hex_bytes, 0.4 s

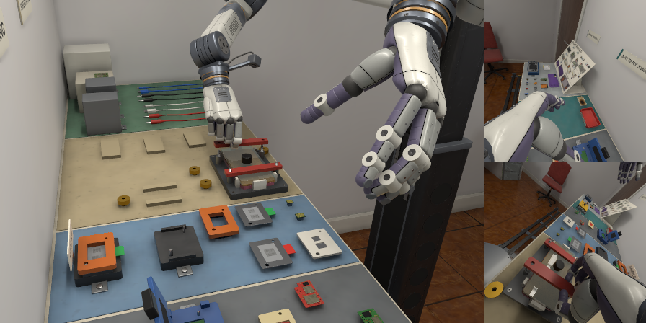R -17 425 898, 1 100 0, 31 0 -95, 7, tips 18 31 107, 18 62 108, 6 45 63, -10 43 56, -22 42 51. L 97 174 382, -70 70 -14, -33 -13 94, 96, tips 15 12 123, 21 -106 124, 4 -106 125, -13 -107 122, -28 -104 102. Base. Camera 480, 1 46 89, 100 -3 0

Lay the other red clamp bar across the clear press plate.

7F380083481084C7D3FFF800800800800800800800800800800800800800800800800800800800800800000800800800800800800800800800800800800800800800800800800
